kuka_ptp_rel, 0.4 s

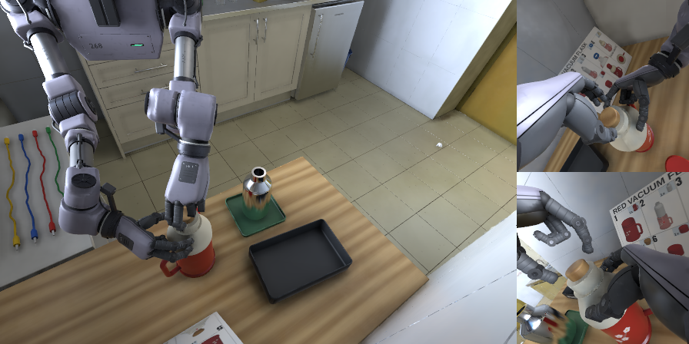R joints 53 -20 41 54 -58 5, 671 163 183, -29 88 -37, 95 31 0, 76, tips 16 1 124, 24 87 125, 5 96 125, -11 41 61, -27 38 56. L joints 50 -7 84 6 -99 -12, 665 178 257, -1 -3 -100, -94 34 0, 55, tips 15 -12 124, 24 -81 125, 5 -82 125, -11 -40 66, -27 -38 59. Torso joints 381. Base. Camera 1031 241 776, -65 18 -74, 19 98 7

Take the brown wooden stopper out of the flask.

R: GRIP(61.0)
L: PTP_REL {A1 -1.36, A2 -0.10, A3 -0.10, A4 -0.16, A5 1.42, A6 -0.32}
L: GRIP(40.6)
L: SET_thumb({thumb_x 0.0, thumb_y -5.6, thumb_z 0.0})
L: SET_index({index_x -0.4, index_y 5.9, index_z 0.0})
L: SET_middle({middle_x 0.0, middle_y 5.9, middle_z 0.0})
